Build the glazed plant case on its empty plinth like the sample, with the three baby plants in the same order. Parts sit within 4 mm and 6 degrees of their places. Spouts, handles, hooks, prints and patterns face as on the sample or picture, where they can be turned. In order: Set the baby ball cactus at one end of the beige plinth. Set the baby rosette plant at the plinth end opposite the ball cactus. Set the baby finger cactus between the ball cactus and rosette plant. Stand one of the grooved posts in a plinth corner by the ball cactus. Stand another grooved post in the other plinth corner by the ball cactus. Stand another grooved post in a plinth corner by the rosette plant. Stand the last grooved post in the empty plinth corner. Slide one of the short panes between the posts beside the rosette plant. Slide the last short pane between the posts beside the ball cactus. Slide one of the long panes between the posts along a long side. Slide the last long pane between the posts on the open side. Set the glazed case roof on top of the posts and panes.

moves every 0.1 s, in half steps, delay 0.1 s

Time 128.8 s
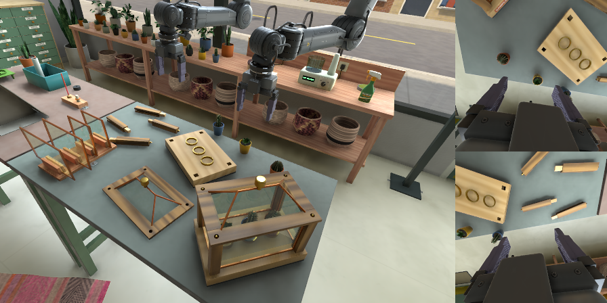C538 R453595479500600500413500550094e517545543 L530597421500600500413500550094e606541471

hold
B502500504
B506501514
B512503527
B517504540
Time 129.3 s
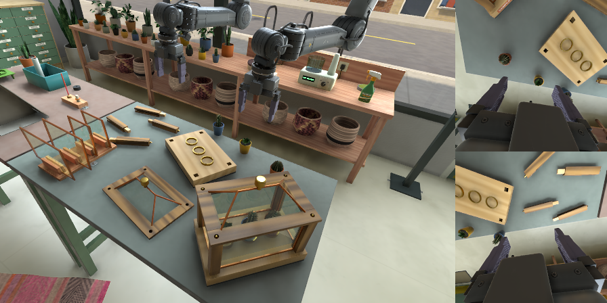C538 R454595474500600500412500548094e516545541 L533597418500600500412500548094e606541470

B522505551
B526506560
B530507567
B531507572
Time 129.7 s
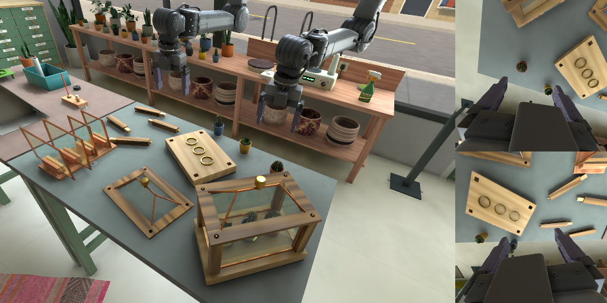C538 R461595443500600500405500533094e512545522 L548597401500600500405500533094e612541466

B532508573
B531508572
B530507570
B527507564
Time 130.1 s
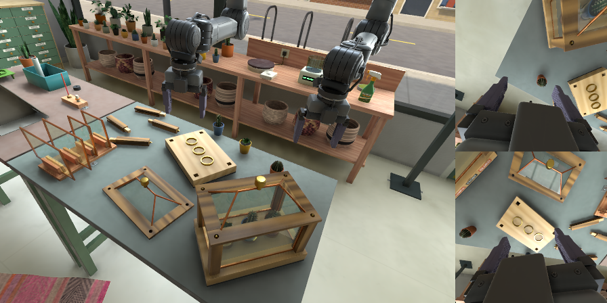C538 R479595405500600500401500511094e511545493 L573597383500600500401500511094e621541460

B524506555
B520504545
B514503533
B508502520
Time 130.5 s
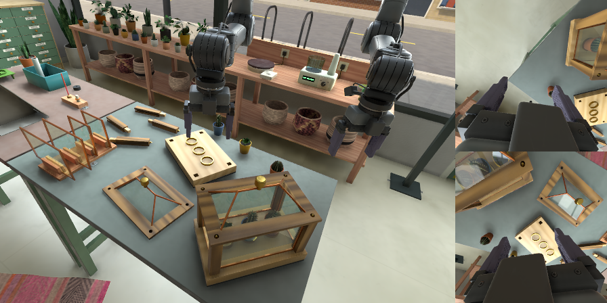C538 R497595380500600500400500495094e515545471 L593597374500600500400500495094e629541457

B503501508
hold
hold
hold
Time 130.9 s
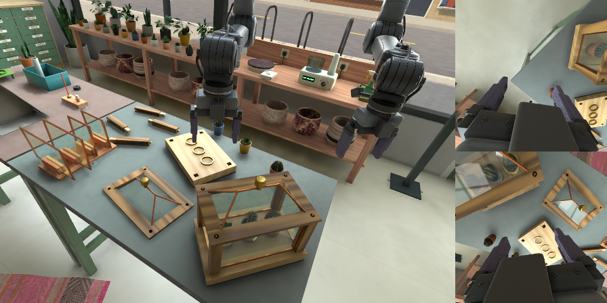C538 R500595377500600500400500492094e516545466 L596597373500600500400500492094e630541457

hold
R513500507500496500470
R531502517500494500500
R549508528500490500500
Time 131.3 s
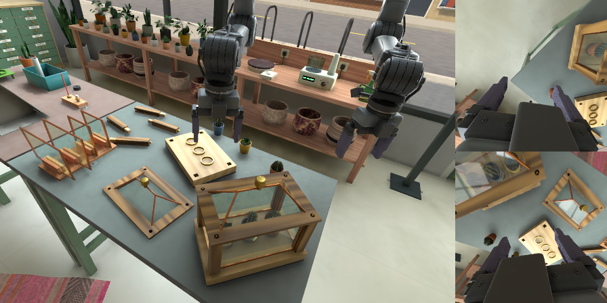C538 R502595378500600500400500491094e517545467 L596597373500600500400500493094e630541457

R564518534500486500500
R577528541500482500500
R587534547500480500500
R588538548500478500500
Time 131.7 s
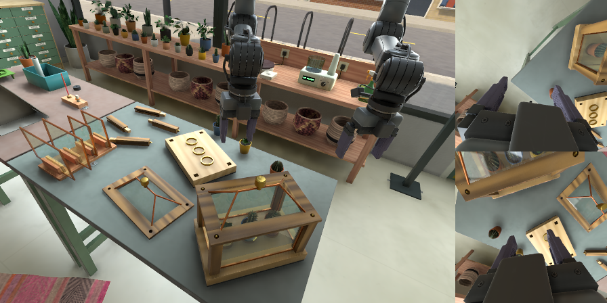C538 R517599386500600500402500479064e518545476 L597597373500600500400500492094e631541457

R587542547502480499500
R587544547502480499500
R586546545499480498500
R586548545499480498500
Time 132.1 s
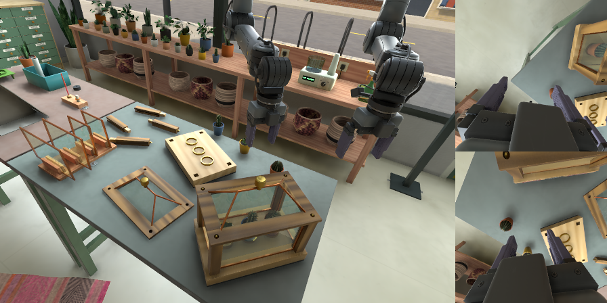C538 R537609396499600500407500464064e515545483 L597597373500600500400500492094e630541457

R580550544500482500500
R567546534500486500500
R550540525500488497500
R533528517500492497500
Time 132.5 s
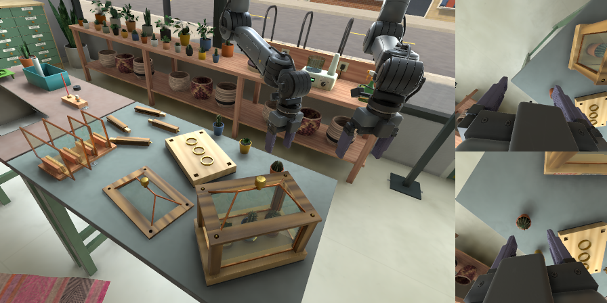C538 R552618404499600500411499454064e512544483 L597597373500600500400500492094e631541457

R519516511500496500500
R507508502500498500500
hold
hold
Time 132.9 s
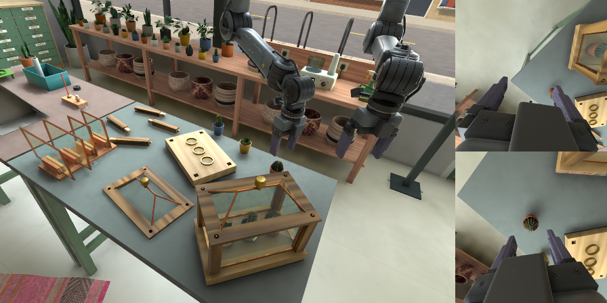C538 R556623407500600500413500450064e512545482 L597597373500600500400500492094e631541457

hold
hold
R501510502
R501524502
R500538500
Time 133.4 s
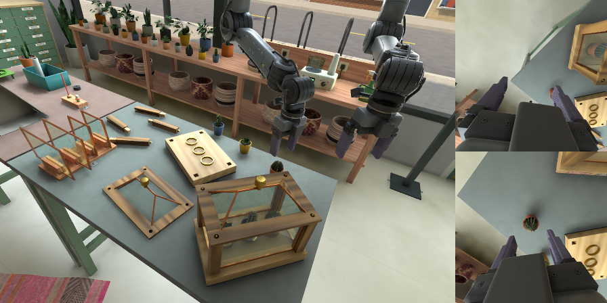C538 R556624407500600500413500450064e513545482 L597597373500600500400500492094e631541457

R500550500
R500562500
R500568500
R500560500
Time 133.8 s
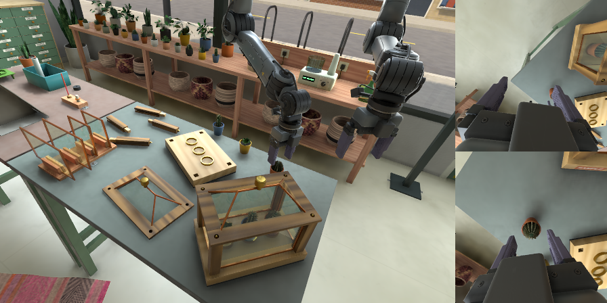C538 R557635407500600500413500450064e515545479 L597597373500600500400500492094e631541457

R500546500500500500497
R500530500
R500518500
R500508500499500498496
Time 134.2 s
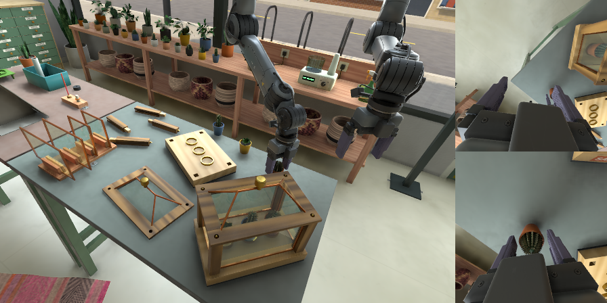C538 R557645407500600501413500450064e517545475 L597597373500600500400500492094e631541457

R500502500499500498497
hold
R500500500500500500497
hold
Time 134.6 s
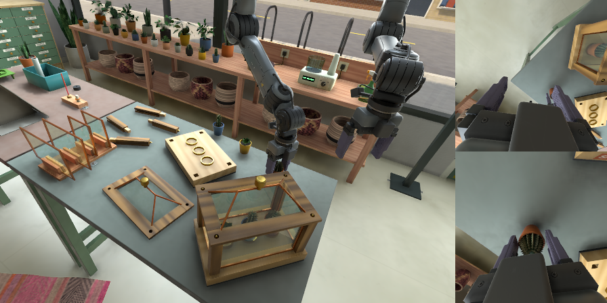C538 R557646407501600500414500450058e518545475 L597597373500600500400500492094e631541457

R500500500500500500497
hold
R499500498500500500497
hold
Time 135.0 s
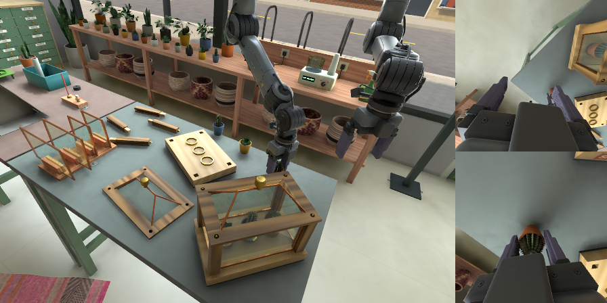C538 R557646407501600500414500450052e518545475 L597597373500600500400500492094e631541457

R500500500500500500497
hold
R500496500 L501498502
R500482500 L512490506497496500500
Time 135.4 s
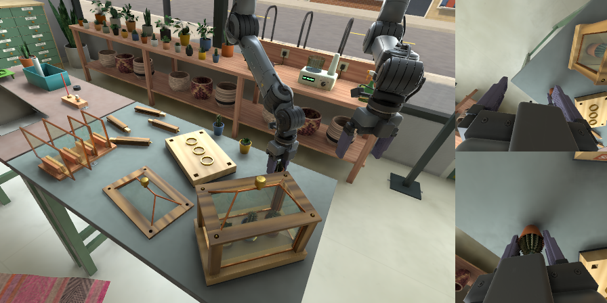C538 R557646407501600500414500450049e518545475 L597597373500600500400500492094e631541457

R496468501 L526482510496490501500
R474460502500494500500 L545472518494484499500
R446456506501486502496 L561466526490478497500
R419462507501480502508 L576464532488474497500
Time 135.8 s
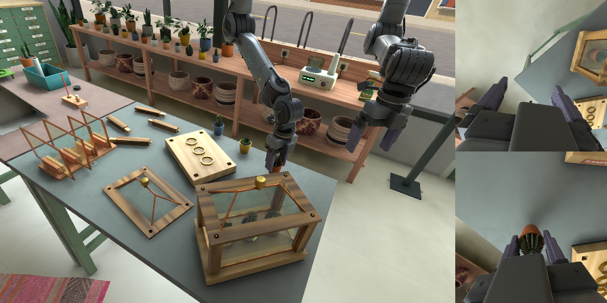C538 R553639407500600500415500447050e515545478 L604592376501600496401500483094e634543462

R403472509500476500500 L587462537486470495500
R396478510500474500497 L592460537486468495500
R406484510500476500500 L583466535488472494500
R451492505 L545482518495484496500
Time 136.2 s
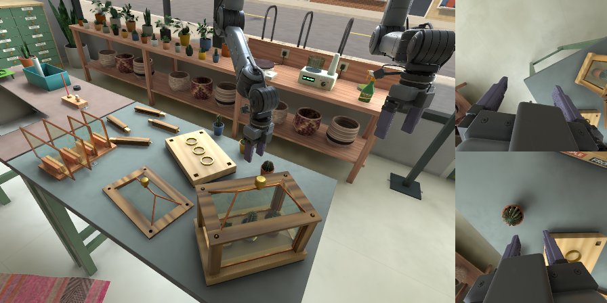C538 R534633409500600500425500434048e507543487 L621585383505599487407500464094e646545475

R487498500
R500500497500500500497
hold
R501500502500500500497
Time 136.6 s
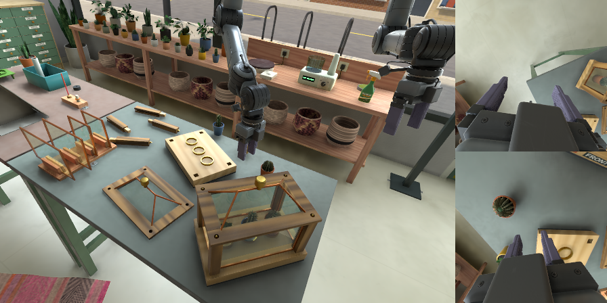C538 R528632410500600500429500430040e505543490 L626582385507599485409500458094e650545478

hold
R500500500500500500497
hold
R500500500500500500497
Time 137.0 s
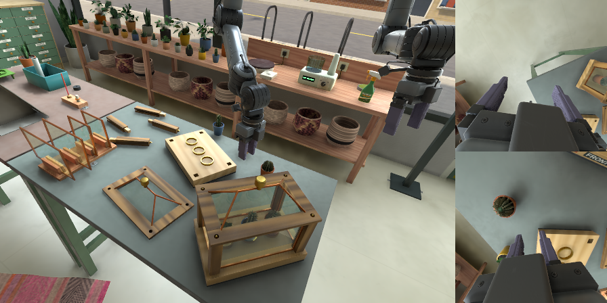C538 R528632410500600500429500430034e505543490 L626582385507599485409500458094e650545478

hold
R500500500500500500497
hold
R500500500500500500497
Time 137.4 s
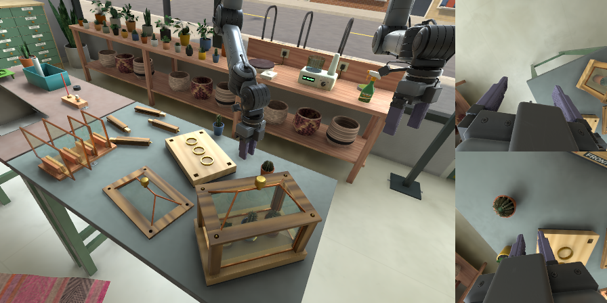C538 R528632410500600500429500430028e505543490 L626582385507599485409500458094e650545478

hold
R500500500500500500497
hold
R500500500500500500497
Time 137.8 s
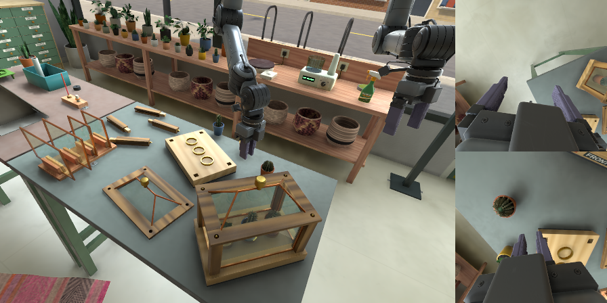C538 R528632410500600500429500430022e505543490 L626582385507599485409500458094e650545478

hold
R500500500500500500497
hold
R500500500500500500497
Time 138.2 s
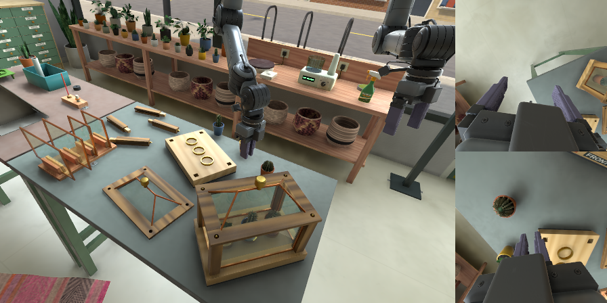C538 R528632410500600500429500430016e505543490 L626582385507599485409500458094e650545478

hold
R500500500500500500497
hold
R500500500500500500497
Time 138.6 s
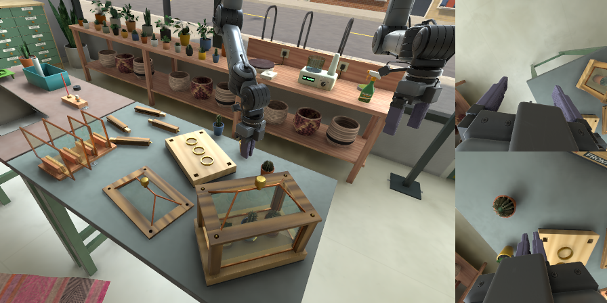C538 R528632410500600500429500430010e505543490 L626582385507599485409500458094e650545478

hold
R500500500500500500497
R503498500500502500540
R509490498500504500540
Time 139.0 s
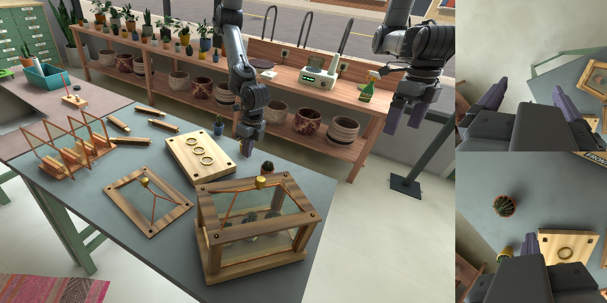C538 R528632410500600500429500430000e505543490 L626582385507599485409500458094e650545478

R520480497500506500540
R532470495500510500540
R544466494500516500540
R557468491500520500540
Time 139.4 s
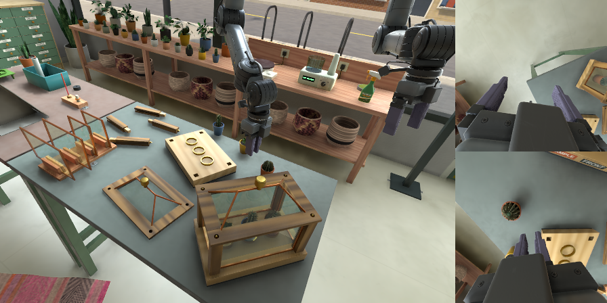C538 R533627409500600500424500435025e507543490 L626582385507599485409500458094e650545478

R560476489500522500532
R553488490500520500500
R539496495501514502500
R526498498500508500500
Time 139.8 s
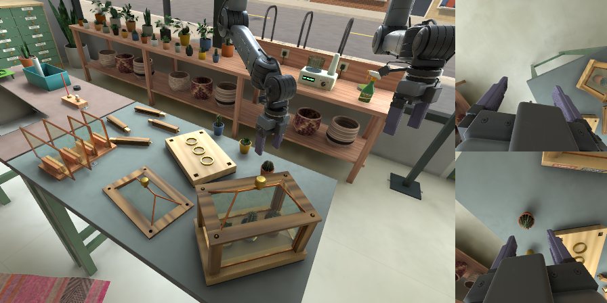C538 R545623407500600500415500447064e510544487 L626582385507599485409500458094e650545478

R515500496500506500500
hold
hold
hold
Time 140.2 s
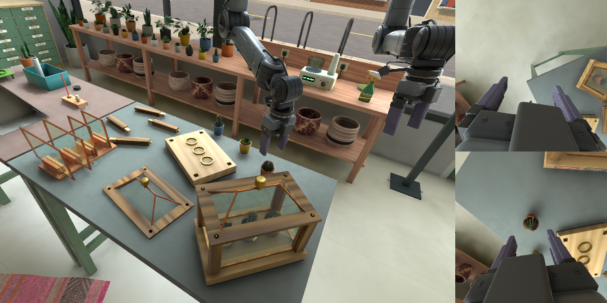C538 R548623406500600500413500450064e511544485 L626582385507599485409500458094e650545478

hold
hold
R500510500
R500524500
R500540500499498498500
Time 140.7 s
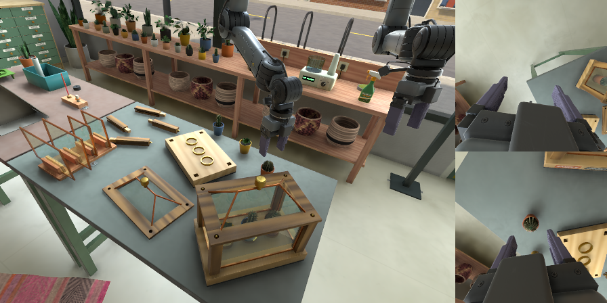C538 R548624407500600500413500450064e511544485 L626582385507599485409500458094e650545478

R500552500
R500562500
R502566499
R502558499
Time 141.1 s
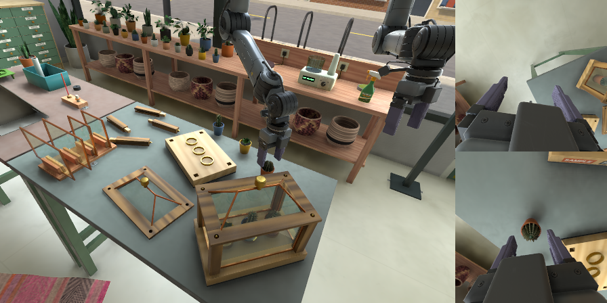C538 R548637406500600500414500449064e511545482 L626582385507599485409500458094e650545478

R500546500500500500497
R500530500500500500496
R500518500
R500508500
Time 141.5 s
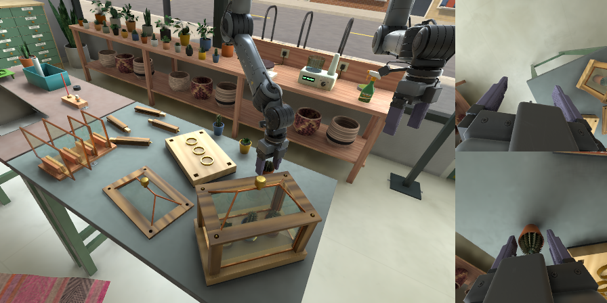C538 R548646406500600500414500449060e513545477 L626582385507599485409500458094e650545478

R500502500500500500497
hold
R498500501500500500497
hold
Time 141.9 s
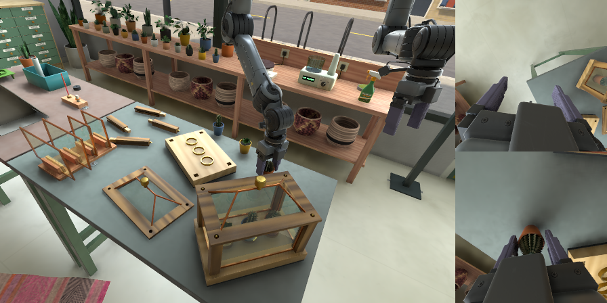C538 R548646406500600500414500450054e513545476 L626582385507599485409500458094e650545478

R500500500500500500497
hold
R500500500500500500497
hold
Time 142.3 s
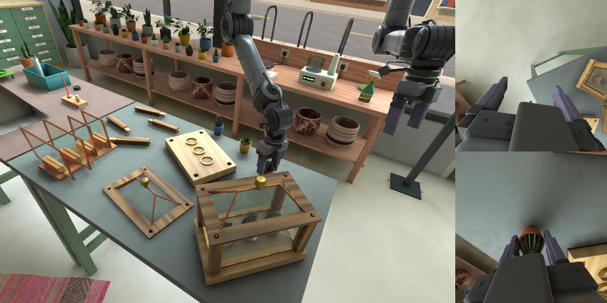C538 R548646406500600500414500450049e513545476 L626582385507599485409500458094e650545478

R500500500500500500497
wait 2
R500486500500500500496
R496470501500500500508
R478460502500494500500
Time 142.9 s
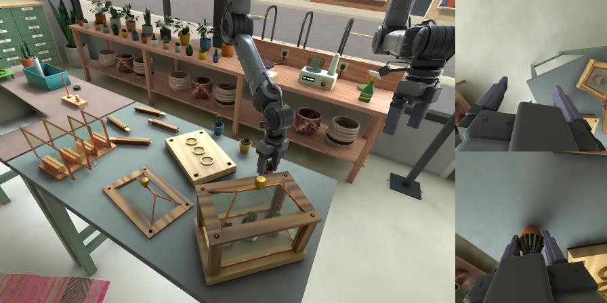C538 R548645406501600500414500449048e513545477 L626582385507599485409500458094e650545478

R458456505500488500500
R433460509500482500500
R416466509500476500500
R411472509500474500500
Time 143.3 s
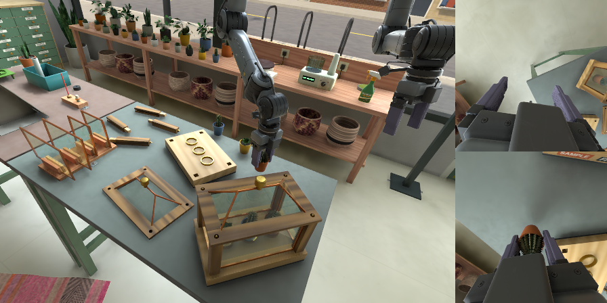C538 R539636408501600500418500442049e508544484 L626582385507599485409500458094e650545478

R409478510500472500500
R407484511501472502500
R406488510501474502500
R406494510500474500500
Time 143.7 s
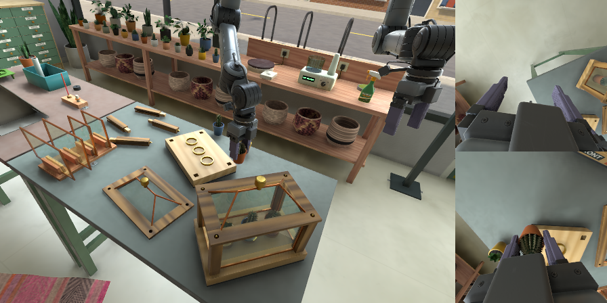C538 R519631410500600500432500427049e503542491 L626582385507599485409500458094e650545478

R411500509500474500500
R423506509500478500500
R442512507500482500500
R461512505500488500500
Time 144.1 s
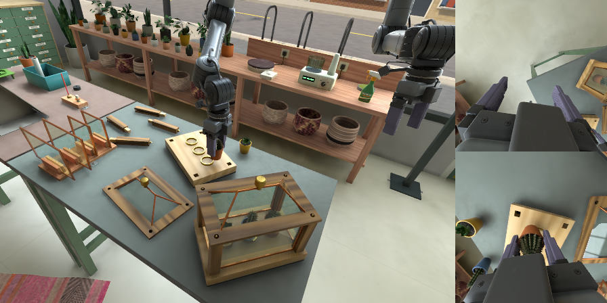C538 R500631412501600500447500415049e497541491 L626582385507599485409500458094e650545478

R478508502500494500500
R492504499
hold
hold
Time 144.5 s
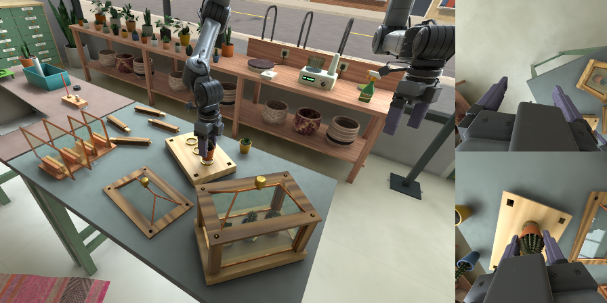C538 R494633413501600500452500412049e494540490 L626582385507599485409500458094e650545478

hold
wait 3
R500506500
R500512500
R500512500
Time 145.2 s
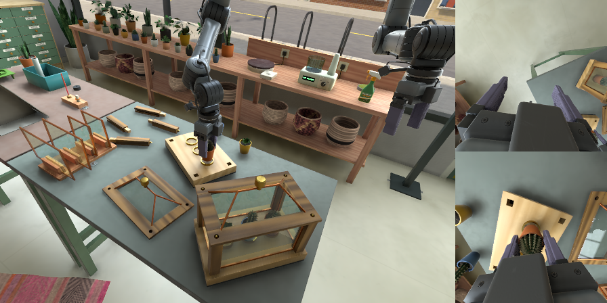C538 R494634413500600500452500412049e493540490 L626582385507599485409500458094e650545478

R500510500
R500510500
R500508500
R500508500
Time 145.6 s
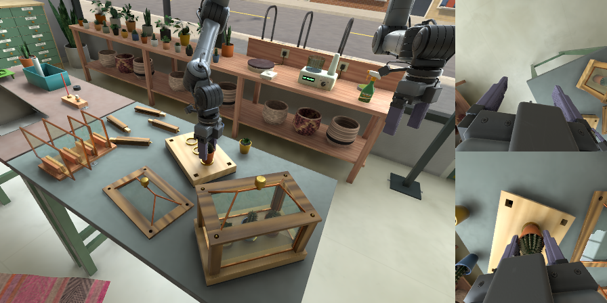C538 R494636413500600500452500412049e493540489 L626582385507599485409500458094e650545478

R500508500
hold
hold
R500502500500500500515
hold
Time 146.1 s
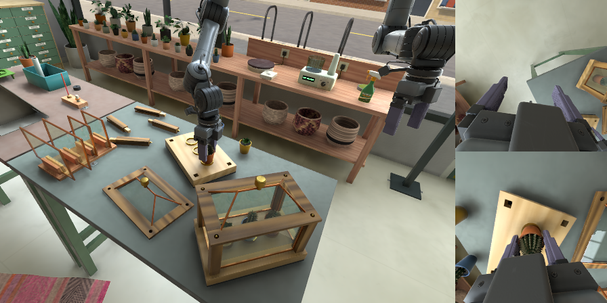C538 R494637413501600500452500412049e492540489 L626582385507599485409500458094e650545478

hold
hold
hold
hold
hold
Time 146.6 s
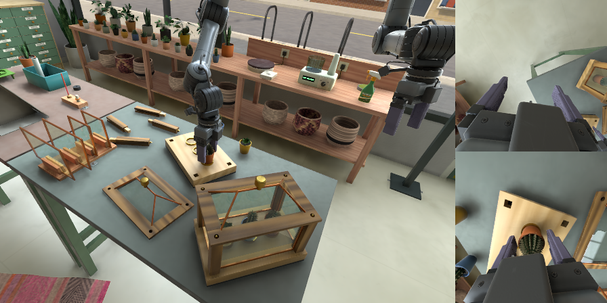C538 R494638413501600500452500412064e492540489 L626582385507599485409500458094e650545478

hold
R500484500
R501466502
R501448502
R504432502
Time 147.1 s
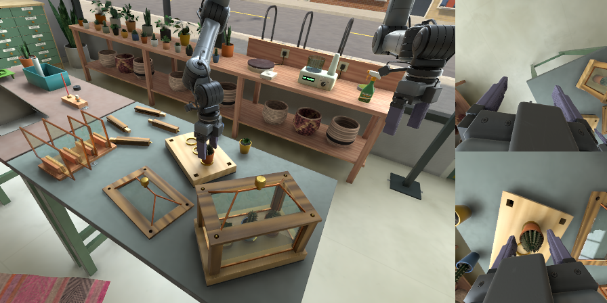C538 R494632413501600500452500412064e493540490 L626582385507599485409500458094e650545478

R518422514
R535424529
R554450547
R567480560
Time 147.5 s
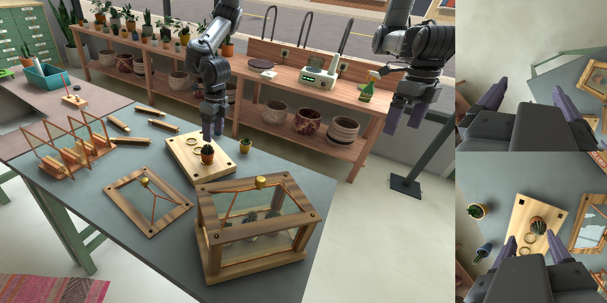C538 R500616417500600499452500412064e504541496 L626582385507599485409500458094e650545478

R574504566500502500500
R577516564500502500500
R577522564500502500500
R575524561
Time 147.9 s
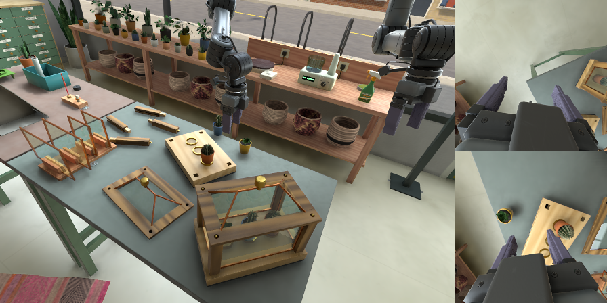C538 R516617431500600500451500413064e499535509 L626582385507599485409500458094e650545478

R563522555
R547520542
R531514527500502500500
R518510517
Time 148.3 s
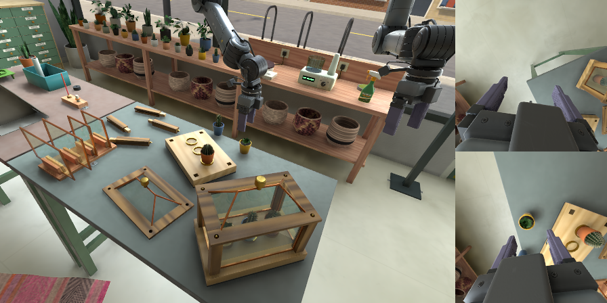C538 R529622442500600500451500413064e484529509 L626582385507599485409500458094e650545478

hold
R501502502
hold
hold
hold
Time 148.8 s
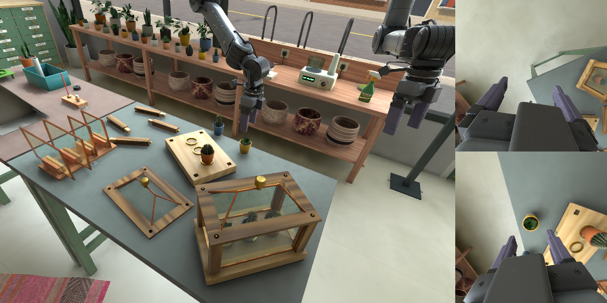C538 R530623443500600500450500413064e482529508 L626582385507599485409500458094e650545478

R502510499
R502524499
R502538499
R500550500
